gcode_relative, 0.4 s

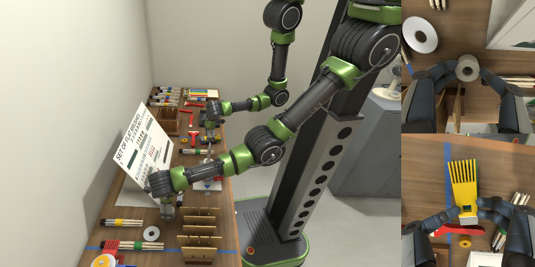R 350 -257 31, 0 0 -100, 1 100 0, 25, tips 0 -21 129, 12 21 131, -12 21 131. L 617 180 41, 0 0 -100, -28 -96 0, 38, tips 0 28 145, 12 -27 147, -12 -27 147. Base. Camera 640 737 808, -19 -79 -59, -98 21 4

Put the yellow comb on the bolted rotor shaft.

T1 G91 G1 X-0.2 Y-0.1 Z1.9 A0.0 B0.0 C0.0 S10.5
T1 M100 (thumb) 0.0 2.7 -1.5
T1 M100 (index) 0.0 -2.6 -0.9
T1 M100 (middle) 0.0 -2.6 -0.8
T2 G91 G1 X0.0 Y0.0 Z0.0 A0.0 B0.0 C0.0 S23.4
T2 M100 (thumb) 0.0 1.1 0.1
T2 M100 (index) 0.0 -1.0 0.0
T2 M100 (middle) 0.0 -1.0 0.0
